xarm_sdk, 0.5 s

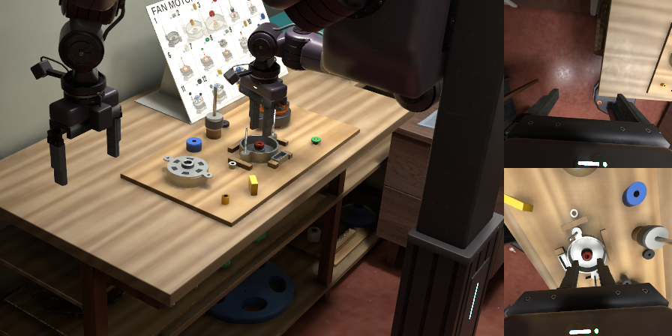R 439 -206 78, 0 -1 -100, 96 -27 0, 33. L 401 369 251, 0 0 -100, 0 -100 0, 110. Base. Camera -479 1218 953, 47 -72 -50, -82 -57 6
right.set_servo_cartesian([438.5, -206.0, 77.9, -179.9, 0.3, 74.5])
right.set_gripper_position(259)
left.set_servo_cartesian([400.9, 369.3, 251.2, 179.9, 0.1, 0.0])
left.set_gripper_position(850)
base.move(0.0, 0.0, 0.0)

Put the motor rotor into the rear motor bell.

right.set_servo_cartesian([495.1, -205.6, 152.4, -179.8, 0.3, 74.6])
left.set_servo_cartesian([400.9, 369.5, 251.2, 179.9, 0.1, 0.0])
